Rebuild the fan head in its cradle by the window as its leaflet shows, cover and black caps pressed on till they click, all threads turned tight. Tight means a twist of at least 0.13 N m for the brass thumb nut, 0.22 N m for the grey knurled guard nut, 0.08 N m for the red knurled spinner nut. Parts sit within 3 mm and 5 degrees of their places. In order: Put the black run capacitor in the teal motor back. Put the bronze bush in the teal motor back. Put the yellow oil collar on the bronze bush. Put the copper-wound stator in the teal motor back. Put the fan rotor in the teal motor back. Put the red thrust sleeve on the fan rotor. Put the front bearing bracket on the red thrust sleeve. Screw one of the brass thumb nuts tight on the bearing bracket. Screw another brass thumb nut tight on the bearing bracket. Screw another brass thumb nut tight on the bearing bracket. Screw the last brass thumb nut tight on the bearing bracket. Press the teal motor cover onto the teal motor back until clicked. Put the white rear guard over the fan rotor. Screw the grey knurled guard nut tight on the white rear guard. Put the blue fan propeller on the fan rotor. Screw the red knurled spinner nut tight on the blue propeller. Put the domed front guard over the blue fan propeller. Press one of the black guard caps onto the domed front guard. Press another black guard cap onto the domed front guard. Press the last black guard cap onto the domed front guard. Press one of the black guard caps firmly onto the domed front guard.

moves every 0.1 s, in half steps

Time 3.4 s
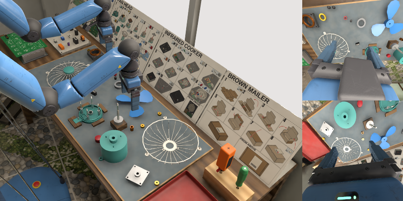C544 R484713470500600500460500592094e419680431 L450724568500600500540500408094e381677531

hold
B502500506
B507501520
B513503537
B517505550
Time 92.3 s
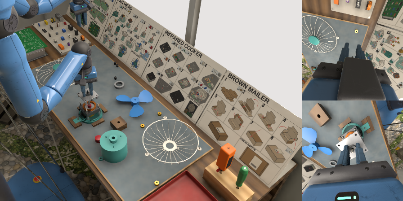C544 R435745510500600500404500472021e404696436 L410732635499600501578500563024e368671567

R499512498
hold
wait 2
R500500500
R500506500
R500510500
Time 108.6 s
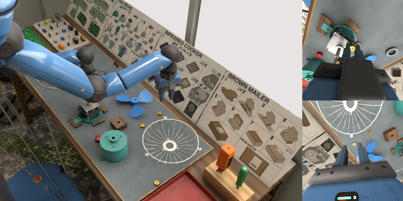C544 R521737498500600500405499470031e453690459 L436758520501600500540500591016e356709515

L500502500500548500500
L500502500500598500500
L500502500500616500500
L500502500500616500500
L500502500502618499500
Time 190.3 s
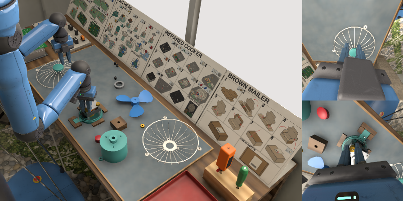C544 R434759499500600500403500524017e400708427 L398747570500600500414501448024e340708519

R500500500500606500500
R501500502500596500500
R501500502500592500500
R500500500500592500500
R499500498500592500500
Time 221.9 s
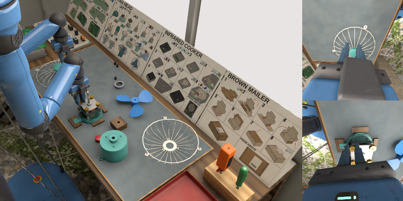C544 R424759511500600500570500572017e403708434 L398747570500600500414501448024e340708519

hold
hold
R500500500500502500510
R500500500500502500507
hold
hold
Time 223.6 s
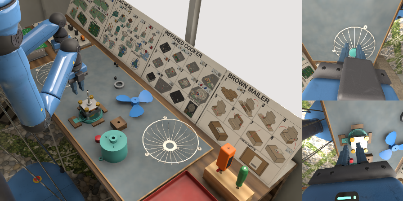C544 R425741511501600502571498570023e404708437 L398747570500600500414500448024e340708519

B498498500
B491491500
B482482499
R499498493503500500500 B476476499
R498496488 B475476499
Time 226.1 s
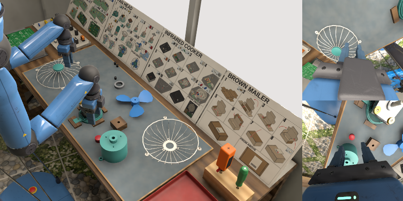C544 R449744471499600502520499598049e399708412 L404747566500600500494500400024e348705512

R580508433499448498500 L521494539500414500500
R576508439497452500500 L521494539500416500500
R558506454496464498500 L524496540500416500500
R537502470497476497500 L523498541500416500500
R519500485499488498500 L521496542500416500500
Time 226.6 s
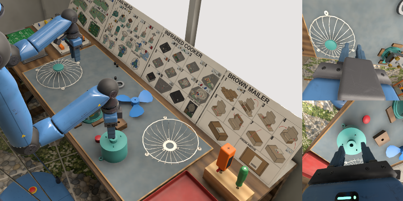C544 R466746457499600500481500598049e402708414 L411746577499600499568500427024e356701521

R506500495499496498500 L521494539500416500500
L521496539502418499500
L522496537502422499500
L516496526500442500500
L508498517500464500500
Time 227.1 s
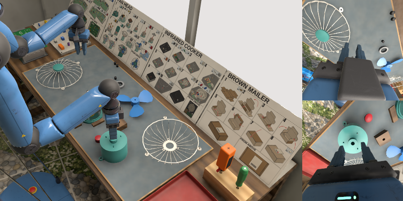C544 R467746456500600500480500598049e402708414 L416745587500600499599500490024e362696529

L505498509500482500500
hold
hold
hold
hold
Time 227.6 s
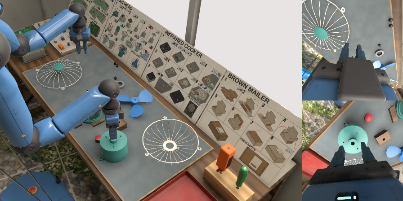C544 R467746456500600500480500598049e402708414 L417744588500600499600500498024e363696530

hold
L499500498
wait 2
R500498500
hold
R500502500
R500512500500498500500
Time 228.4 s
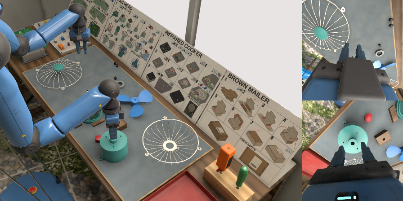C544 R467747456500600500479500598049e402708414 L417745588500600499600500498024e363696530

R500524500500496500500
R500534500500496500500
R500538500
R500532500
R500522500
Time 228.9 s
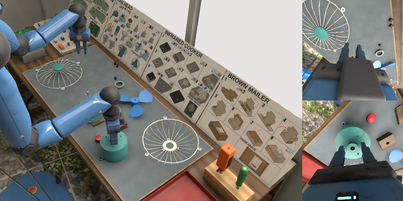C544 R467755456500600500477500597049e401708413 L417745588500600499600500498024e363696530

R500510500
hold
hold
R500500500502500499460
R500500500502500499460
R499500498500500500460
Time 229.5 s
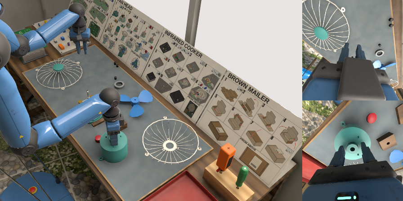C544 R467756456500600500477500597049e401708413 L417745588500600499600500498024e363696530

hold
hold
R500500500500500500462
hold
hold
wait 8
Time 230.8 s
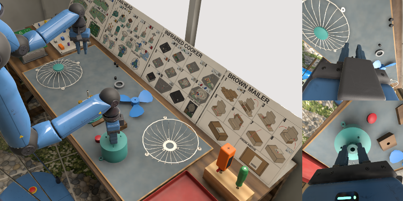C544 R467756456500600500477500597030e401708413 L417745588500600499600500498024e363696530

R500494500 L500494500
R500482500e500482500 L500480500e499482498
R500464500e500464500 L500464500e499464498
R499454498e500456500 L499456498e499458498
R499454498e500458500 L499456498e499460498
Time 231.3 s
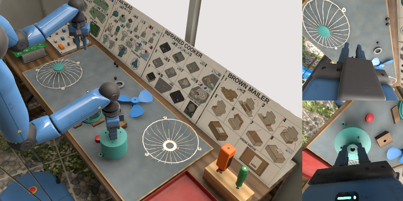C544 R467748456500600500477500597030e401702413 L417736588500600499600500498024e363690530

R499460498e500460500 L499462498e499460498
R500476500e500470500 L500476500e499470498
R500492500
hold
hold
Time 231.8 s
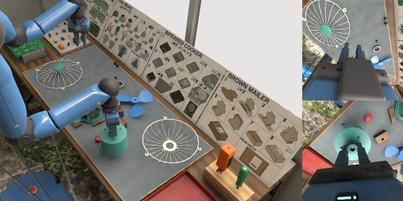C544 R467744456500600500477500597030e400696413 L417732588500600499600500498024e363683530

hold
R500498500
R495490509
R483476527
R471460547500498500500
R463448563502496499500 L498500501
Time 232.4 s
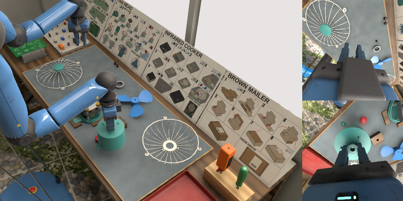C544 R464739462501600500477500597030e401696414 L417732587500600499600500498024e363683530

R458442572506496495500
R456440573511498494500
R456440573512498493500
R458440575515496493500
R458442575516496495500
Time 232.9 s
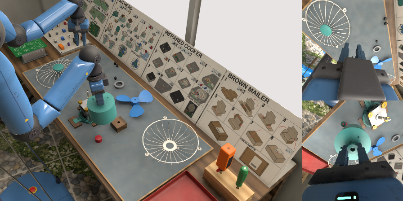C544 R453723482507599509473493596030e404695418 L417732588500600499600500498024e363683530

R456442576516498495500
R455448578513496497500
R451462583510496500500
R451480580507496502500
R457496565501496504500
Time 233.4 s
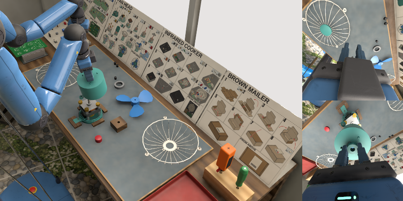C544 R440712504509598519470484594030e407694429 L417732588500600499600500498024e363683530

R469514545497498505500
R483534524492500506500
R491554508487500506500
R496570498484500505500
R498570494485500507500
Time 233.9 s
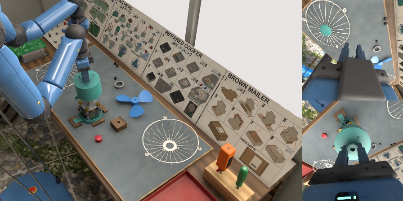C544 R435724511503600509470492595030e407693434 L417732588500600499600500498024e363683530

R498554494485500507500
R499532496485500504500
hold
hold
hold
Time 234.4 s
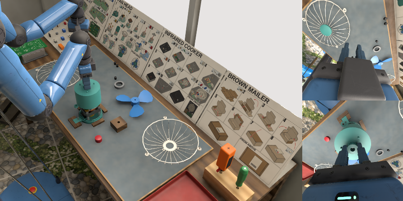C544 R435732510500600500470500596030e408692437 L417732588500600499600500498024e363683530

hold
R500502500
R498506501
R498508501
R500508500
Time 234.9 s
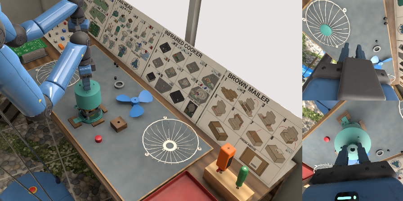C544 R435733510500600500470500596030e408692437 L417732588500600499600500498024e363683530

R500510500
R499510498
R499508498
R500508500
R500510500
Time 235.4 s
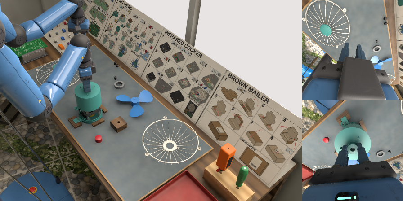C544 R435736510500600500470500596030e408692436 L417732588500600499600500498024e363683530

R500510500
R500508500
R500508500
R500510500
R500510500
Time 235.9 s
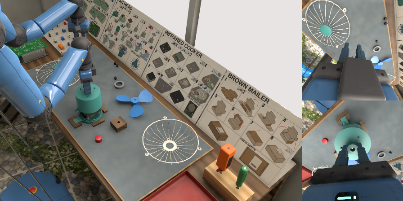C544 R435739510500600500470500596030e408692436 L417732588500600499600500498024e363683530

R499508498
R499508498
R500510500
R500510500
R500508500
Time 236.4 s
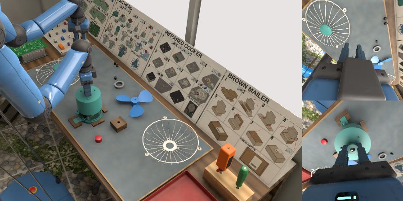C544 R435742510500600500470500596030e408692435 L417732588500600499600500498024e363683530

R500508500
R500510500
R499510498
R499508498
R500508500
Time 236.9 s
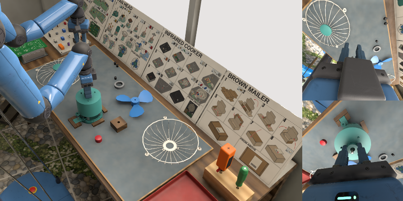C544 R435745510500600500470500596030e408692435 L417732588500600499600500498024e363683530

R500510500
R500510500
R499510498
R499508498
R498508501
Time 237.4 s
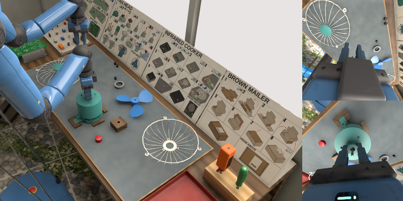C544 R435748510500600500470500596030e408692435 L417732588500600499600500498024e363683530

R498510501
R499510498
R499508498
R500508500
R500510500
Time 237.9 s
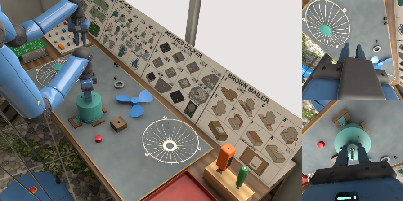C544 R435751510500600500470500596030e408692435 L417732588500600499600500498024e363683530

R500510500
R500510500
R500514497
R500518497
R500522497
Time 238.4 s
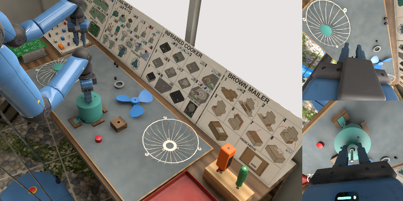C544 R434752510501600500471501596030e408692435 L416732588500600499600500498024e363683530

R502526496
R502526496
R502526499
R502530499
R503502503
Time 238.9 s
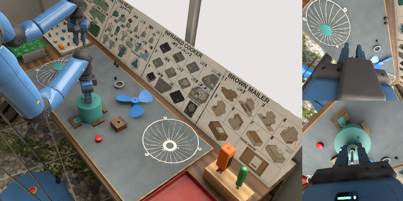C544 R434753510500600500471500596030e408692435 L416732587500600500600500498024e363683530

hold
hold
hold
hold
hold
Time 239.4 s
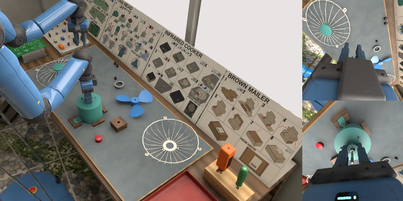C544 R434753510500600500471500596030e408692435 L416732587500600499600500498024e363684530

R501500502
hold
hold
hold
R501500502500500500512
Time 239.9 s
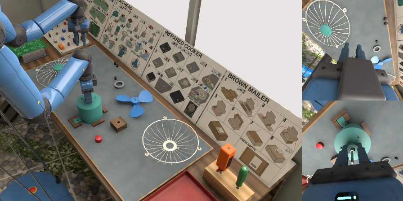C544 R434753510500600500471500596030e408692435 L417732588500600499600500498024e363683530

hold
hold
hold
hold
R500484500
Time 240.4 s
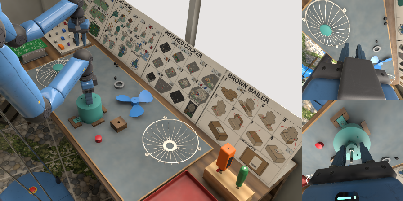C544 R435753510500600500471500596042e408692435 L417732588500600499600500498024e363683530

R500458500
R501436502
R501422502
R502428496
R504448489498500501503
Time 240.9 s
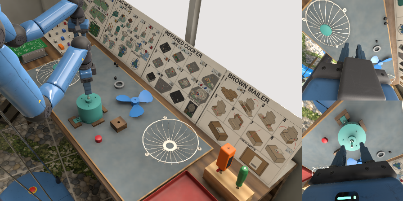C544 R435737510500600501471500596042e408692436 L417732588500600499600500498024e363683530

R509476472498498501500
R516496453500496500500
R522520438500496500500
R525540432500494500503
R523556433499494498500
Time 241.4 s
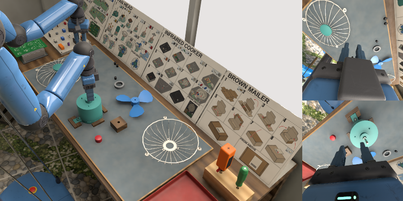C544 R440738497499600500467499594045e406694426 L417732588500600499600500498024e363683530

R524566437499494498500
R522570438500494500500
R522570438500496500500
R521568440499496498500
R521564442499494498500
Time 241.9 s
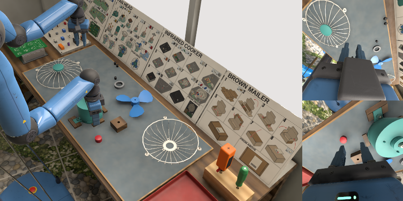C544 R446757480500600500462500593045e401696414 L417732588500600499600500498024e363683530

R518552452
R512536467500498500500
R506518482
R501506494
hold
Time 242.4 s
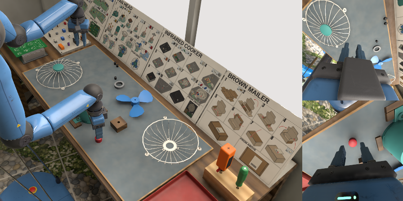C544 R449766472499600500460500592045e398696411 L417732588500600499600500498024e363683530

hold
hold
hold
R502512499502498499500
R502526499
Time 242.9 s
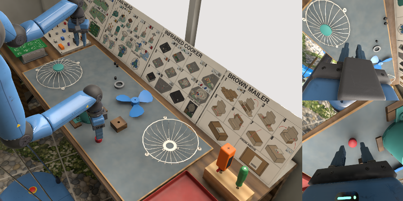C544 R449768472500600500460500591045e398696411 L417732588500600499600500498024e363683530

R499534498
R500536500
R500530500
R500522500
R500510500
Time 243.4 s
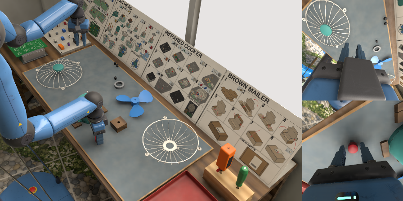C544 R449776472500600500460500591045e399696412 L417732588500600499600500498024e363683530

R500502500
hold
R500500500500500500460
R500500500500500500460
R500500500500500500460
hold
R499500498500500500460
R499498498500500500471
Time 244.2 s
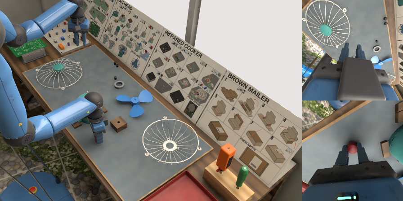C544 R449776472500600500460500591029e399696412 L417732588500600499600500498024e363683530

hold
hold
R500500500
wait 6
R500500503
hold
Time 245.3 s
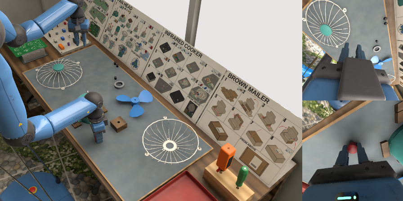C544 R449776472500600500460500591028e400696412 L417732588500600499600500498024e363683530

hold
hold
R499480496
R501462489
R507466471
R514478453
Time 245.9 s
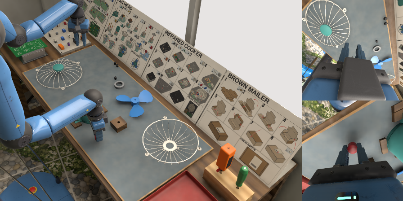C544 R449770469500600500460500591028e397696410 L417732588500600499600500498024e363683530

R518490442
R518500442
R510512458499502498500
R504520479 L500500500
R502514493
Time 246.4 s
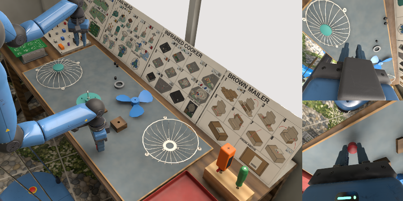C544 R453772457500600500460500592028e393695407 L417732588500600499600500498024e363683530

hold
hold
hold
R500500500
R501504502
R501508502
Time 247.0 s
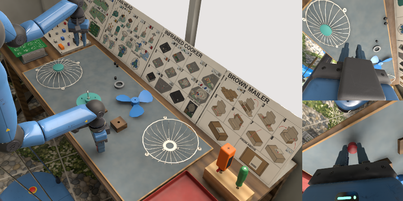C544 R453772457501600500460500592028e393695407 L417732588500600499600500498024e363683530

R500510500
R500510500
R500510500
R500510500
R500508500
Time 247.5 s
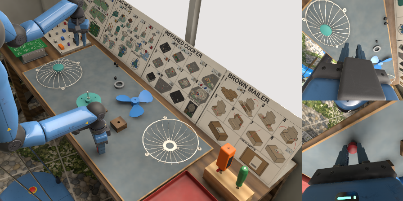C544 R453775457500600500460500592028e394695407 L417732588500600499600500498024e363683530

R500504500
hold
hold
R499500498498500501510
R499500498498500501508
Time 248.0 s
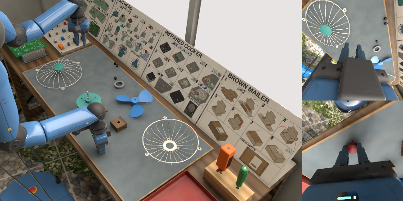C544 R453776457500600500460500592028e394695408 L417732588500600499600500498024e363683530

hold
hold
hold
hold
R500496500
R500474503
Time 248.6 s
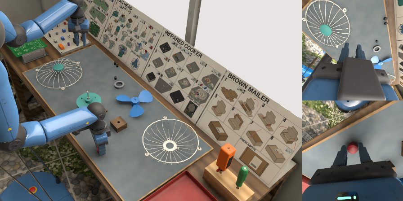C544 R453776457500600499460501592036e394695408 L417732588500600499600500498024e363683530

R498450507
R492438525
R482438545501502502513
R477438564501504502500
R473438575500504500500
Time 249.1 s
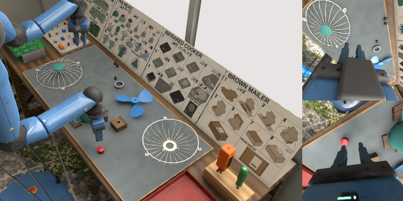C544 R450760466500600500462500592036e395695408 L417732588500600499600500498024e363683530

R473436581500504500500
R471436579500506503500
R471436579500506503500
R471436582501506502500
R471440582
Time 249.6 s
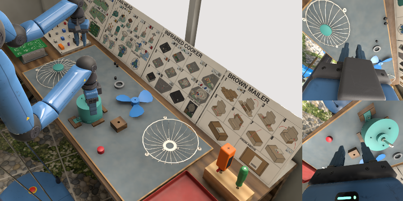C544 R442742489500600500467500594049e404695420 L417732588500600499600500498024e363683530

R470446581500504500500
R471464579500506500500
R475488571
R482512551500502503500
R488530530
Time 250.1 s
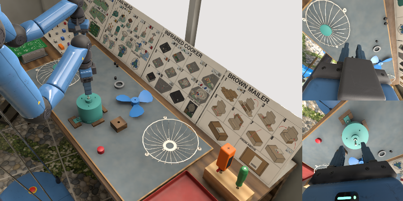C544 R435736508499600499470501595049e408692435 L417732588500600499600500498024e363683530

R494538512
R500534503
R499520498
R499506498
R500500500502500499500
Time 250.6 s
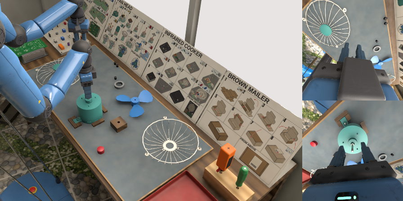C544 R434743510499600499470500595049e408692435 L417732588500600499600500498024e363683530

hold
R500502500
R500512500
R502524499502502499500
R502532499
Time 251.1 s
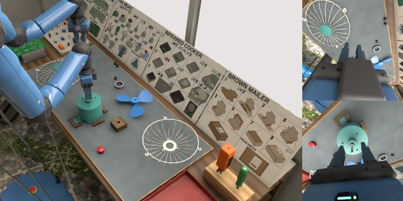C544 R435746510500600500471500596049e408692435 L417732588500600499600500498024e363683530

R500536500
R500530500
R500520500
R500510500
hold
